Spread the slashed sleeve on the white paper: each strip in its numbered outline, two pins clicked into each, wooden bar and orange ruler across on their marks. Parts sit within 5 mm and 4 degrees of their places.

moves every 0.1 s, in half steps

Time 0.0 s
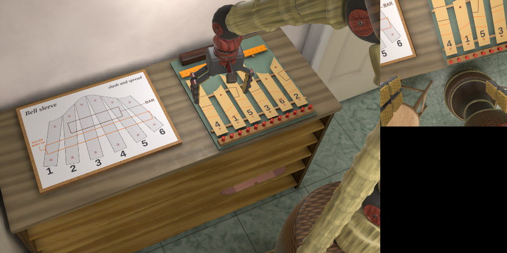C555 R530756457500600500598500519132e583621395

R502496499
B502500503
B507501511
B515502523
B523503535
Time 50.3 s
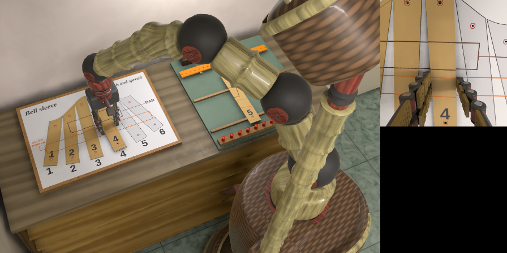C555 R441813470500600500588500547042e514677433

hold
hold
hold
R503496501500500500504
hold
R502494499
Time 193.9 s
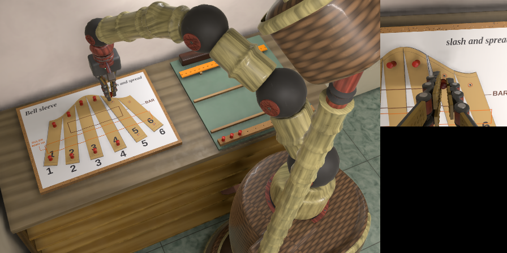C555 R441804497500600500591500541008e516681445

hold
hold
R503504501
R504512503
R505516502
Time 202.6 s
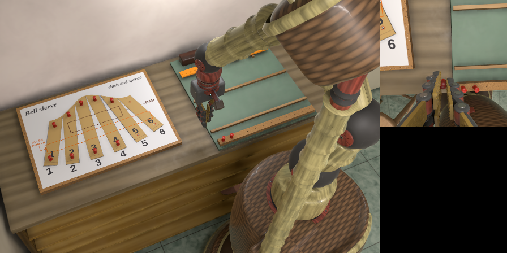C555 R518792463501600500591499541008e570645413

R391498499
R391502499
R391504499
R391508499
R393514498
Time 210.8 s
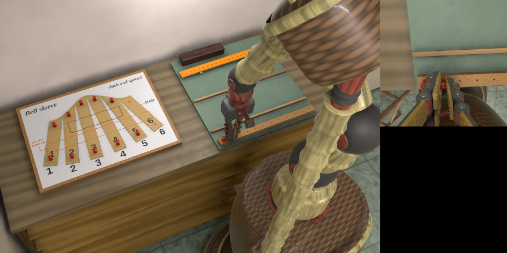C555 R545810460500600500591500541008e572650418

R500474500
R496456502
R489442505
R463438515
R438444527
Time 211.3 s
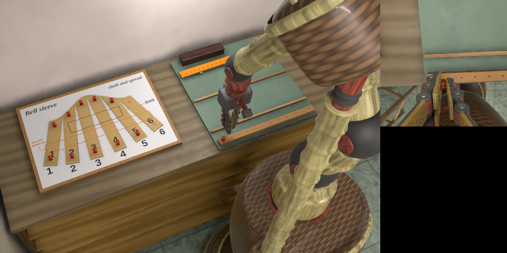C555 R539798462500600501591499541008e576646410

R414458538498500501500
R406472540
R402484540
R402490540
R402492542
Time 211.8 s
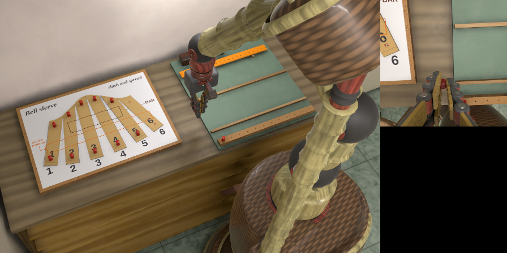C555 R514793473501600500591499541008e565647419

R402496542
R402498542
R402498540
R402500542
R402502542
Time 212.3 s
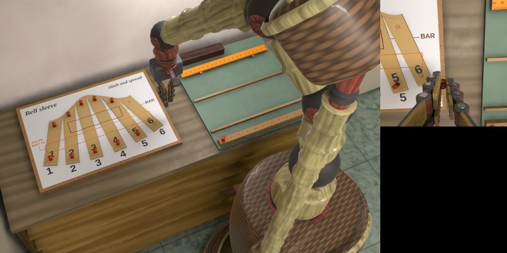C555 R488793484501600500591499541008e549654430

R404508541
R404512541
R408520539
R413526537
R429532532
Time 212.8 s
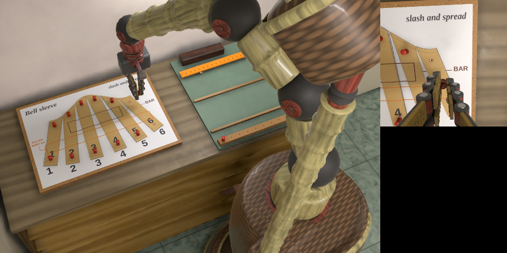C555 R463798494501600500591499541008e532666440

R447532523
R467526515
R482516509
R493508503
hold
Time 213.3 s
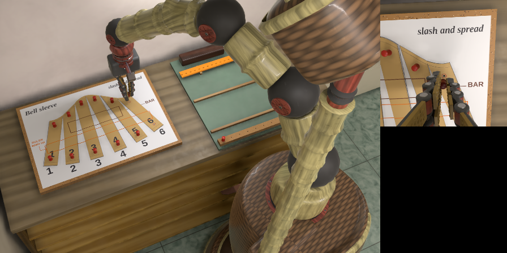C555 R456804497500600500591500541008e524674444

hold
R504496500
hold
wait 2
R504496500
hold
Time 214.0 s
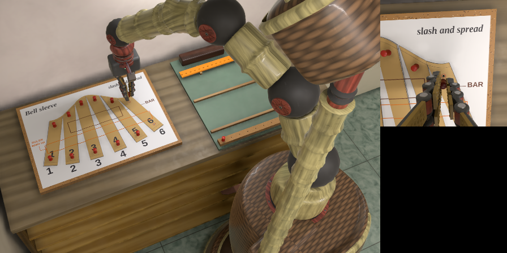C555 R457804497500600500591500541008e525674444

hold
hold
R503502501
R503510501
R503516501
R503514501
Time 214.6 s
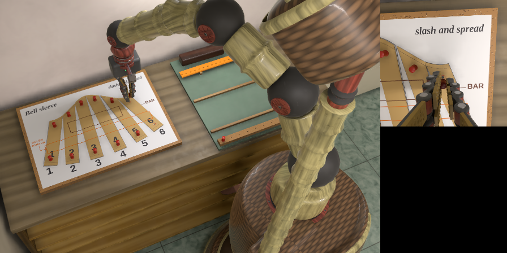C555 R457807497500600500591500541008e524675445

R502510499
R502508499
R502510499
R503514501
R504514498
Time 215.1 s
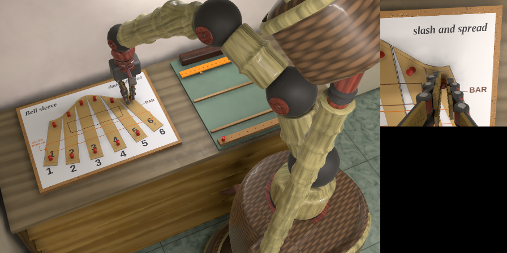C555 R457810497500600500591500541008e523677446

R505514497
R505516497
R507520497
hold
R507512497
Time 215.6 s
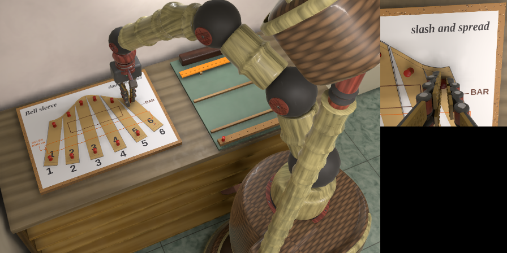C555 R457812497499600501591500541008e522678446

hold
hold
R504504498
R503498501499500498511
R503496501
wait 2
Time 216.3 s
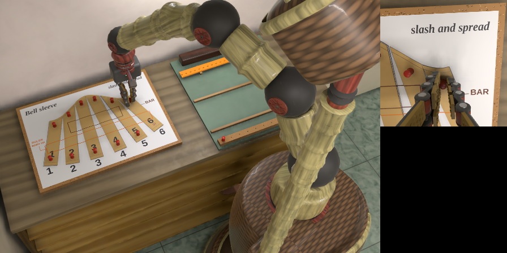C555 R457812497500600500591500541014e522678446

hold
hold
R502494499
R502486499
R502472499
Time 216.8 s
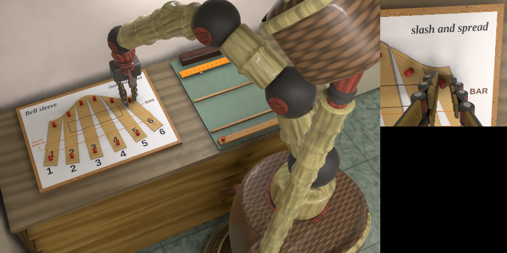C555 R457811497500600500591500541019e523678446

R505450497
R514434493
R540426481
R567432468
R589450458
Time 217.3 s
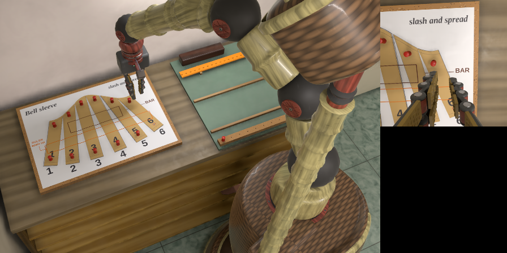C555 R466795493500600501591500541019e532666440

R599468451
R602482449
R602488449
R604494449
R607496450
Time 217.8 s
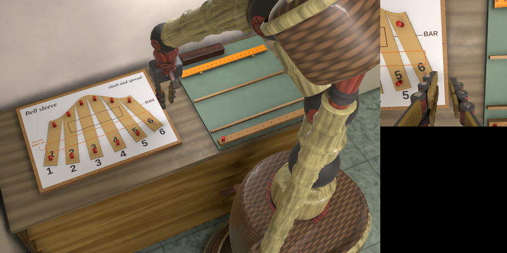C555 R493792479500600501591500541019e550654428

R607498450
R604502449
R602504449
R603508451
R603514451
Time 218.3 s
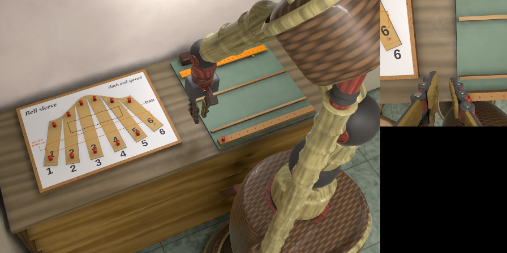C555 R519794466499600500591500541019e567647416

R598518454
R584524458
R566526467
R545522479
R528516489
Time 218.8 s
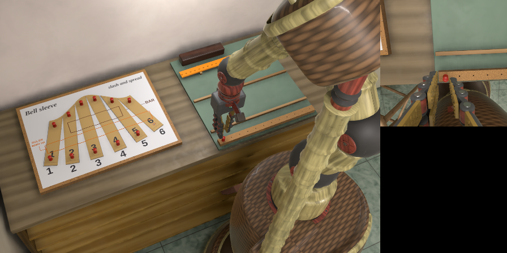C555 R536800457500600500591500541019e575646410

R514508493
hold
hold
hold
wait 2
R500498500
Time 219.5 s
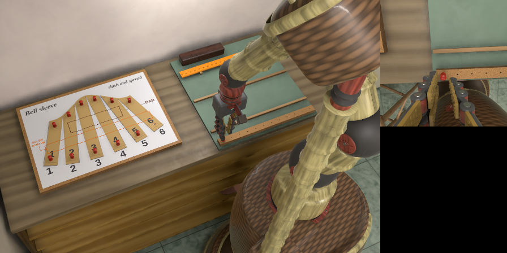C555 R537801457500600500591500541019e575646410

hold
hold
hold
R503506501
R504516500
R504522500
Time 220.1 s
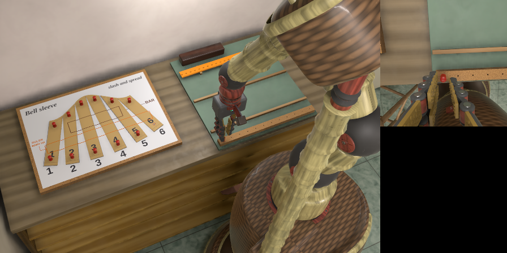C555 R537804457500600500591500541019e574647412

R502524499
R502526499
R502526499
R502518499
R502508499
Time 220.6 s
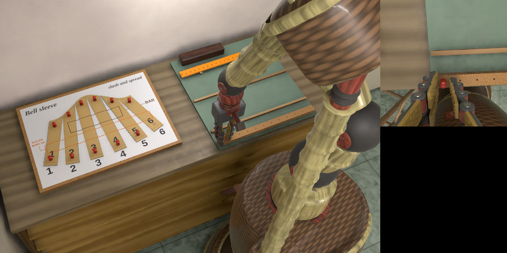C555 R537810457500600500591500541019e570650417

hold
hold
R501496502501500502481
hold
R502498499
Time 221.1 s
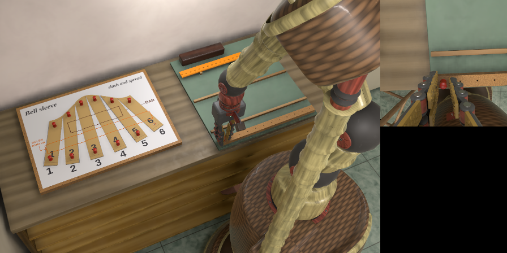C555 R537810457500600500591500541019e570650417

hold
hold
hold
hold
hold
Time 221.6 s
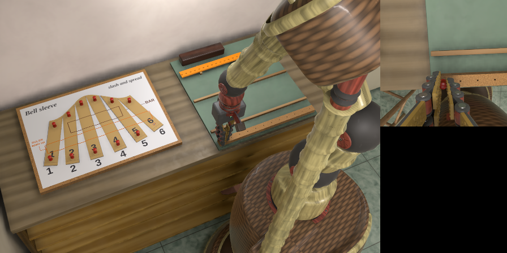C555 R537810457500600500591500541009e570650417

hold
hold
hold
hold
R503488501
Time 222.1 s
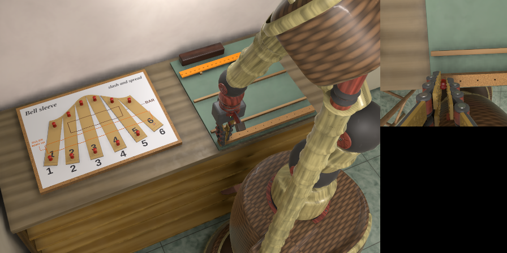C555 R537810457500600500591500541008e570650417

R503474501
R498454501
R490440502
R465436510
R438440518
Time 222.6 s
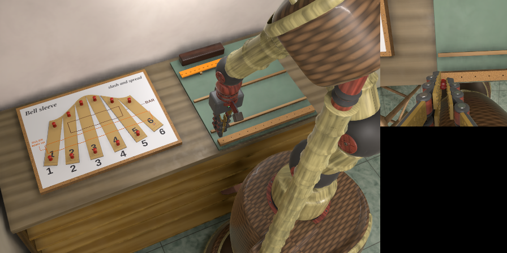C555 R532797458500600501591500541008e575646410

R414456525
R402472527
R398486528498500501500
R396494529
R396504529
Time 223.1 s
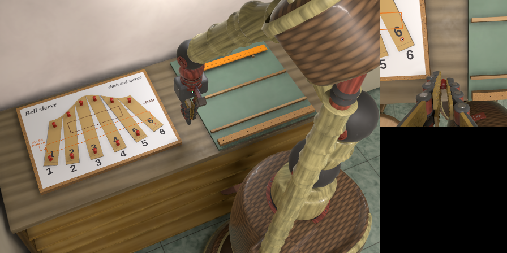C555 R506793466501600500591499541008e563647417

R398512528
R403522528
R411530527
R428534521
R446534517
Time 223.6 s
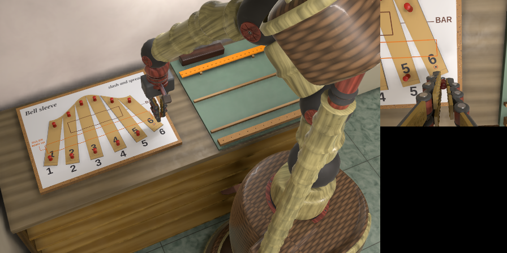C555 R483800472501600500591499541008e544656427

R465528510
R481520507
R495510503
hold
R503496501
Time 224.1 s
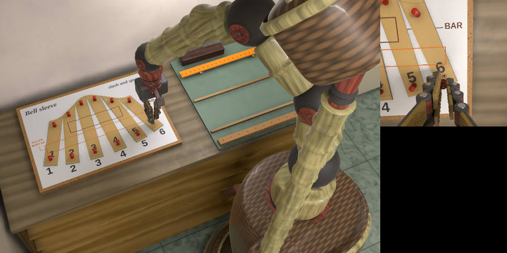C555 R479804473500600500591500541008e539660430

hold
hold
hold
R503504501
R505512502
R505518502
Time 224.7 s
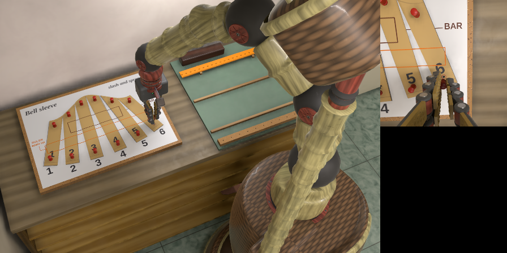C555 R479806474500600500591500541008e539661431

R504516500
R504512498
R502510499
R502510499
R502512499
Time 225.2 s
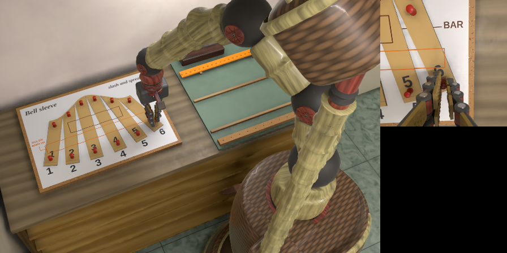C555 R480810474500600500591500541008e537663432

R504514498
R505514497
R505516497
R507520497
hold
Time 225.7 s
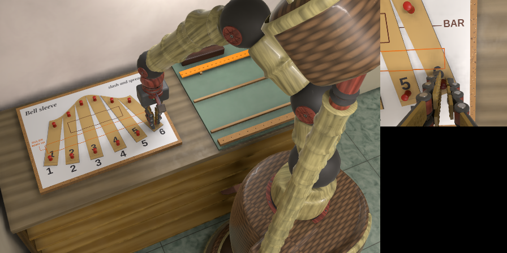C555 R480812474500600500591500541008e536664433

hold
R504506498
R502500499499500498511
R500498500
hold
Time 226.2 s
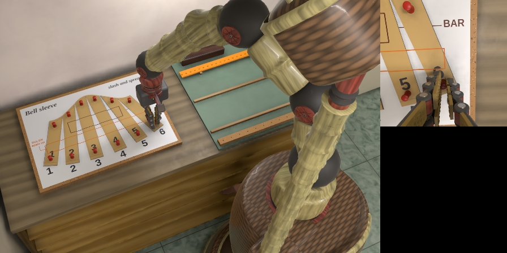C555 R480812474501600500591499541008e535664433

hold
hold
hold
hold
hold
R504494500
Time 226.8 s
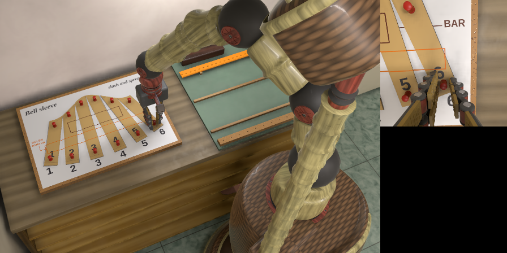C555 R479813474500600500591500541019e535664433

R503486501
R503474501
R506456508501496502500
R513442518500488500530
R528440544500472500500
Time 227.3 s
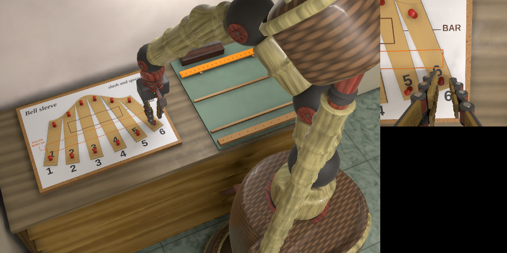C555 R481805476500600500590500544019e540660431

R542452571501458497500
R554466590503450496500
R556478595503446496500
R557486597503446496500
R555492598504446498500
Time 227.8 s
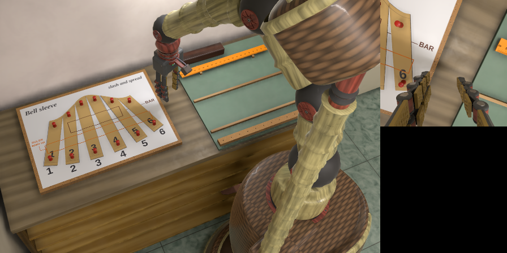C555 R493797498501600502563498578050e547659438

R559498596505446497500
R557498597505446497500
R557498597505446497500
R558498599505446497500
R558498599504448498500
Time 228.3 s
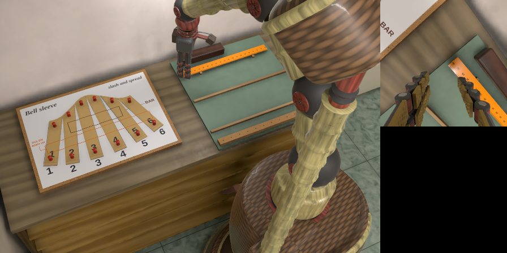C555 R507797523501600505519495598049e552662450

R557498597504448500500
R556498595506448499500
R554498590506448499500
R547496580504456500500
R537498564504464500500
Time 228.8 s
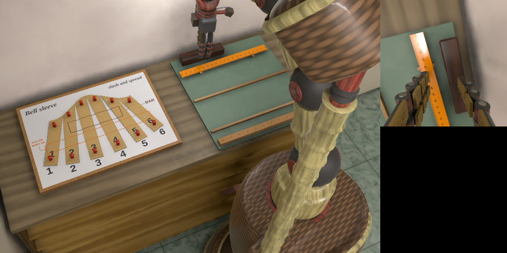C555 R521797547498600506474493596049e558668463

R526496545504474500500
R515498526503484501500
R508496512502492499500
hold
hold
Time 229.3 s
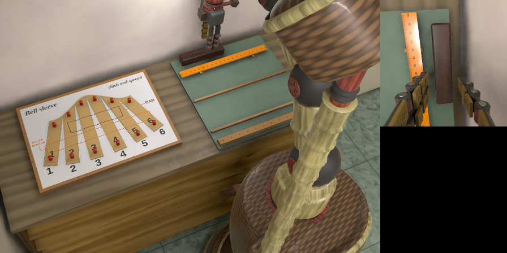C555 R525797554497600507461492592049e559670467

hold
hold
hold
R498496496
R497496495
hold
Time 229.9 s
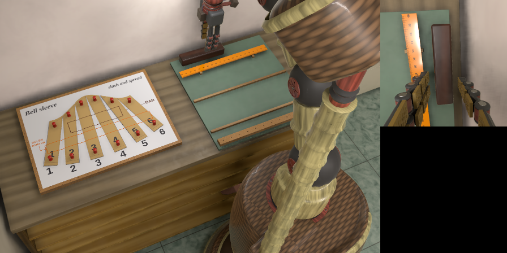C555 R525797554497600508461492592049e559670466

hold
hold
R489504496
R478514495
R477520493
R485520496
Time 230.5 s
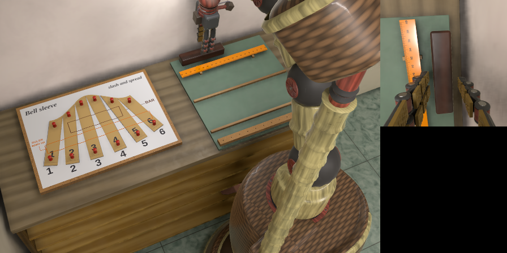C555 R521801553497600507461492592049e557672467

R494520496501500502500
R498524496
R501530497
R500532500
R501524497
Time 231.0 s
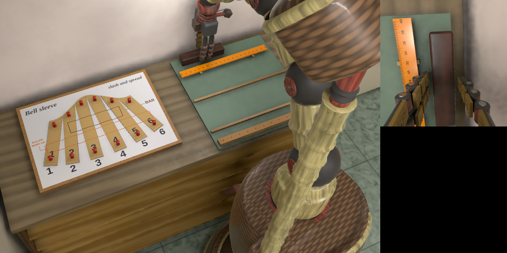C555 R521809553496600507461492592049e556676470

R501512497
R501502497
hold
R499498498500500500482
hold
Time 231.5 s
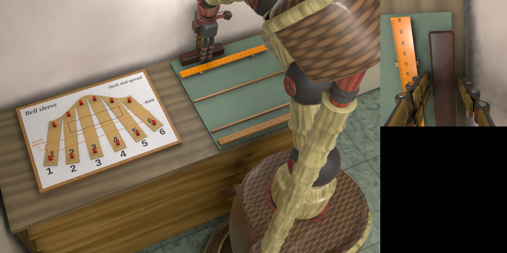C555 R521810553496600508461492592049e555677470

hold
hold
hold
hold
hold
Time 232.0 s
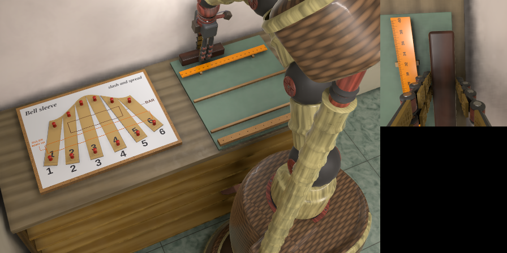C555 R520810553496600507461492592040e555677470

hold
hold
hold
R502488499
R499478498
R496460495
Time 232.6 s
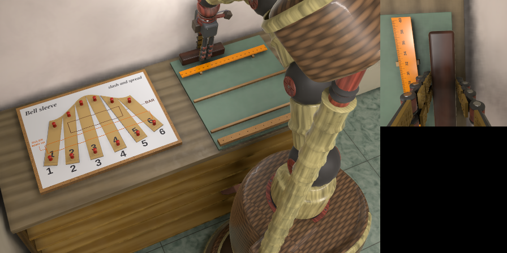C555 R521809553496600507461492592039e556676470

R488448488
R469442472
R450450455
R431462442
R419476432
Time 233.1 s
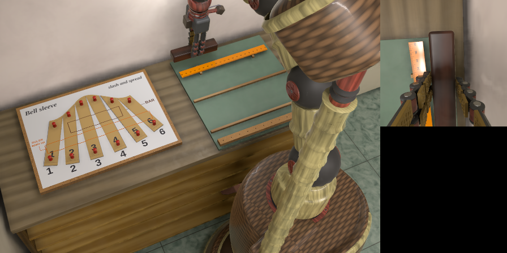C555 R511798545496600508461491592039e553669462

R415484427
R417490427498498501500
R416490429
R416494429
R416496429498500501500
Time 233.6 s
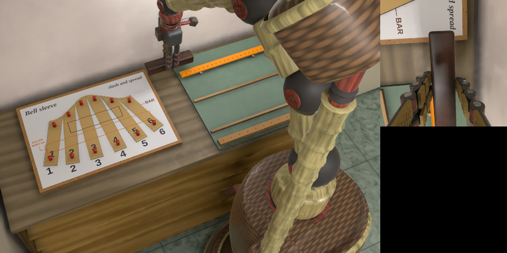C555 R488796527497600508461492592039e543667452

R417496428
R417496428
R416496429498500501500
R417496431
R417494431498498501500
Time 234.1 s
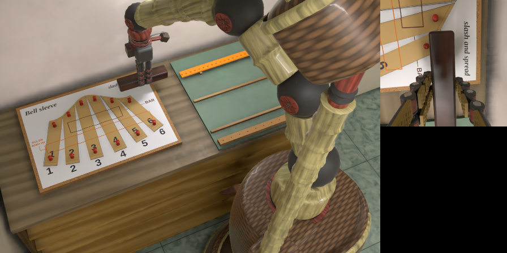C555 R466796508498600507461493592039e533668445

R418494430
R418496430
R418500430
R419500432498500501500
R425502436
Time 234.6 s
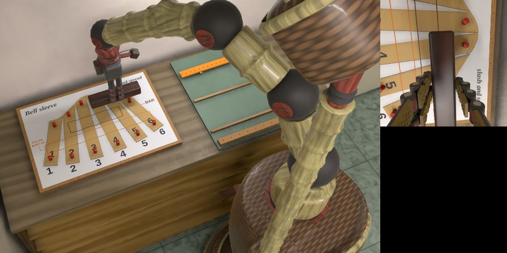C555 R444797490498600506460493591039e521672437

R431504442
R446506452
R458504462
R471502476
R482502484
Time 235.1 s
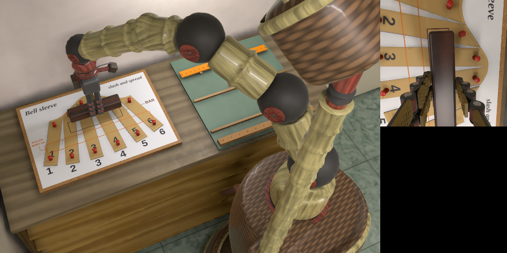C555 R430799479498600506460494591039e513677433

R494500492
hold
hold
R503494501
hold
hold
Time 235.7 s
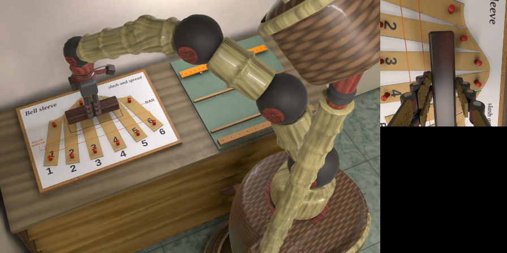C555 R428800478497600506460494591039e512677433

R503494501
R504492503
hold
hold
R504496500
hold
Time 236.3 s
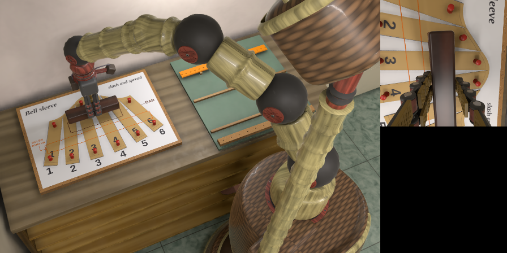C555 R429800478497600506460494591039e512677433

R504500500
R504506498
R504516498
R504526498
R504526498
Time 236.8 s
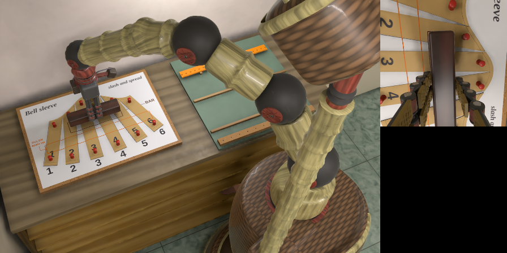C555 R429805478498600506460494591039e511679434

R503520501
R503510501
R504506498
R504502498
R502500499
